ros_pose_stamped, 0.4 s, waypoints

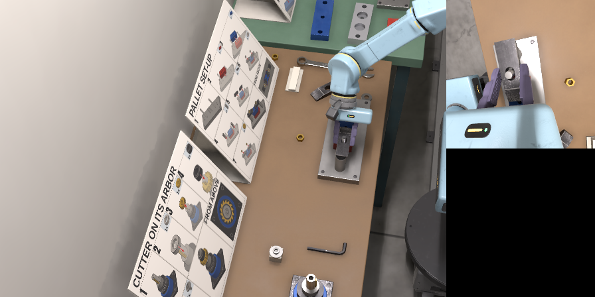R 476 214 96, 1 62 -79, 100 0 0, 32. Base. Camera 419 1350 1617, 19 -56 -81, -97 -22 -7
pose: {position: {x: 0.4763, y: 0.2145, z: 0.0963}, orientation: {x: -0.669, y: -0.667, z: -0.233, w: 0.229}}
gripper: {position: 0.0316}
base: {forward: 0.0000, left: 0.0000, turn_left: 0.000}

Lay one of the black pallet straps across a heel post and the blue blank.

pose: {position: {x: 0.4764, y: 0.2145, z: 0.0912}, orientation: {x: -0.669, y: -0.667, z: -0.233, w: 0.230}}
gripper: {position: 0.0014}
base: {forward: 0.0000, left: 0.0002, turn_left: 0.000}
